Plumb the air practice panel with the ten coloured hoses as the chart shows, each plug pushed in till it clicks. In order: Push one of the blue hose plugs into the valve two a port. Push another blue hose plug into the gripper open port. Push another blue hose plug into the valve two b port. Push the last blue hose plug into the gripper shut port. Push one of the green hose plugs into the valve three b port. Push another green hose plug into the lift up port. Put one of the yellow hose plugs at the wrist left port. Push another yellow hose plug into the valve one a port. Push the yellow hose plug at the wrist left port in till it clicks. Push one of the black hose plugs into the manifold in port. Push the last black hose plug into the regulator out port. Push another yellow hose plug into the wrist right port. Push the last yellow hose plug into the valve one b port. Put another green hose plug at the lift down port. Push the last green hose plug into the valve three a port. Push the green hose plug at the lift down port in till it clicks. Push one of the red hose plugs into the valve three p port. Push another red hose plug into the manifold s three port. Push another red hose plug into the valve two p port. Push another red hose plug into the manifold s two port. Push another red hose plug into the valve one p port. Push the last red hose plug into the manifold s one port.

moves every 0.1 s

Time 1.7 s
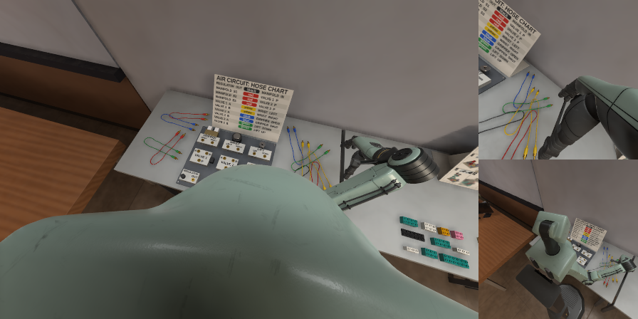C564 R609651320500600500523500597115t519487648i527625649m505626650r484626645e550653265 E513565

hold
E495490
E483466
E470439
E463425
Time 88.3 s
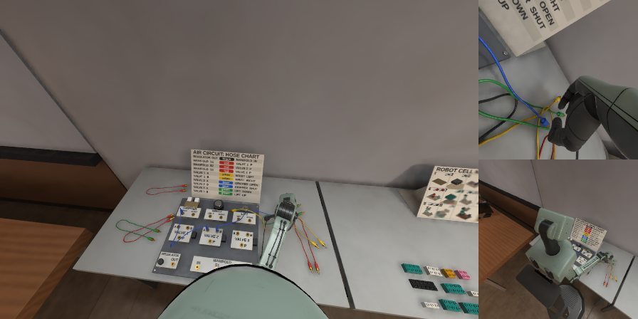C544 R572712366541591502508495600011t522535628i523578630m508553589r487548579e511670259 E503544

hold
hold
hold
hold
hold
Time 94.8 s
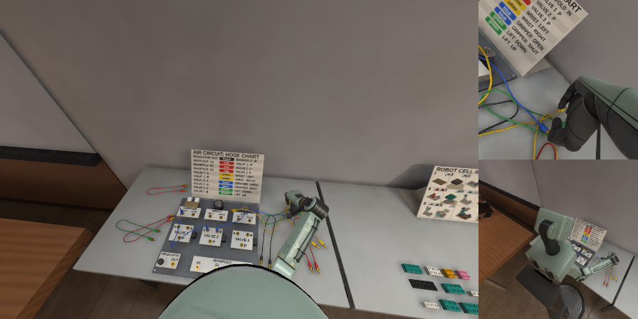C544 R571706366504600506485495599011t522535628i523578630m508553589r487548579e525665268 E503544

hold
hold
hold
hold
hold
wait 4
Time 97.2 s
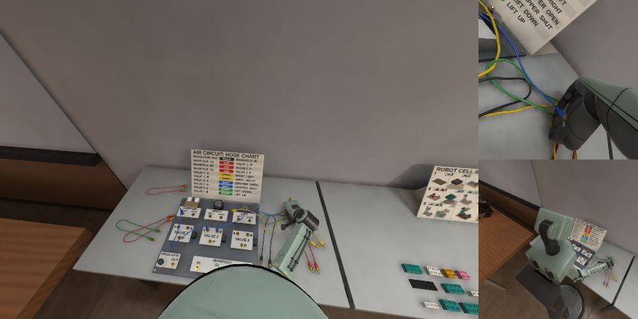C544 R573724363513599507489495599006t522538629i524574631m508553589r487548579e520668263 E503544

Rt500502500i501495500
Rt500502500i501495500
Rt500503500i500500499
Rt500499499i500499499
Rt501507496i501492496m500500499r500500499
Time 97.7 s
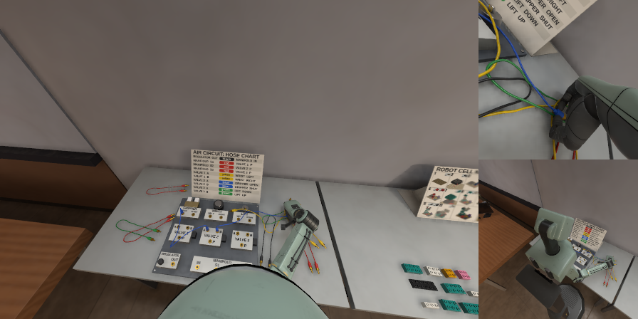C544 R573724363513599507489495599003t522540629i524571631m508553589r487548579e520668263 E503544

Rt502514493i503485493m500499496r500500496
Rt503520490i504481489
R500501500i503483490m500500496r500500496
R500503500i502483490m500500496r500500497
R500504500m500500496r500500497
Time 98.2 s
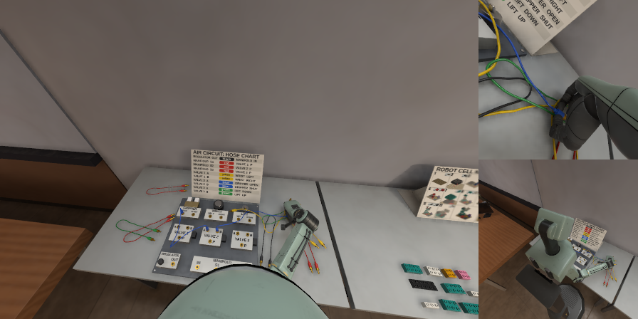C544 R573725363513599507489495599000t523541628i526567629m508552584r487548574e520668263 E503544

R500505500m500500496r500501497
Rm500500496r500501497
R500500499
R499494499t502519491m500500497r500501497
R499489500
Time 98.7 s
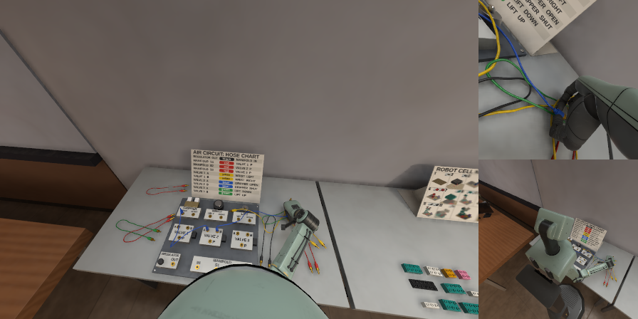C544 R573724363513599507489495599000t523541628i526567629m508552578r487550570e520668263 E503544

R500485501m500501498r500501498
R500483500
R500484500i502482490m500502499r500501499
R500492500
hold
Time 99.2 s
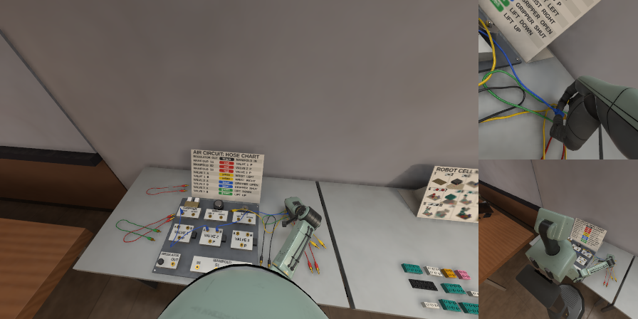C544 R573716363513599507489495599000t522542628i525567630m508554576r487551568e520668263 E503544

R500500500
hold
hold
hold
hold
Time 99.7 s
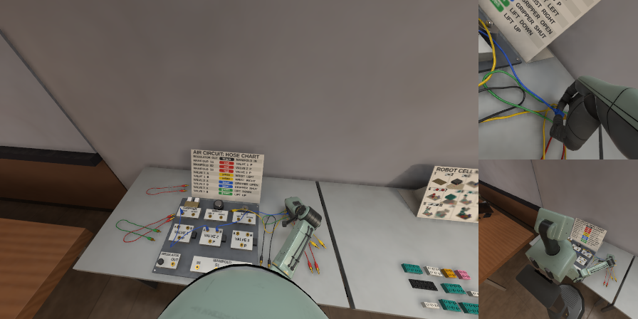C544 R573716363513599507489495599000t522542628i525567630m508554576r487551568e520668263 E503544

hold
hold
hold
hold
hold
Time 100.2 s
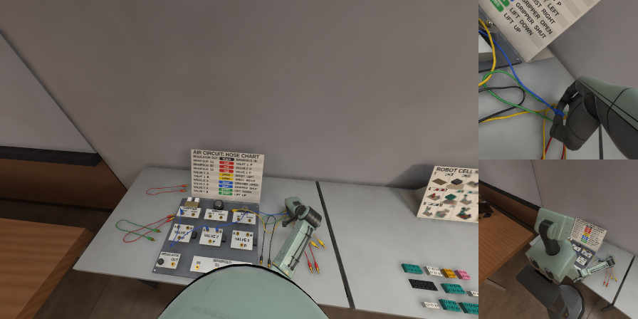C544 R573716363513599507489495599000t522542628i525567630m508554576r487551568e520668263 E503544

hold
hold
R497490500
R492481501
R481476504
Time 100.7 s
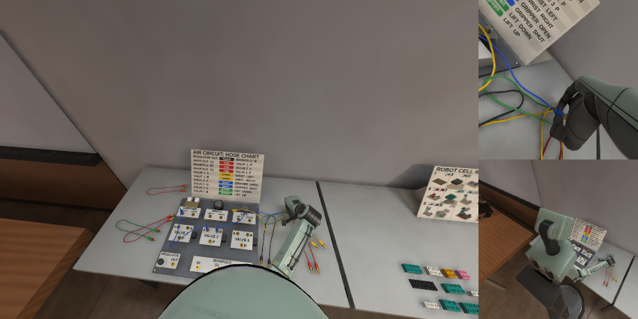C544 R572712363513599507489495599000t522542628i525567630m508554576r487551568e520668263 E503544

R470475506
R461473508500502501500
R455471509501504504500
R453469509503508507500
R453469509505512510500
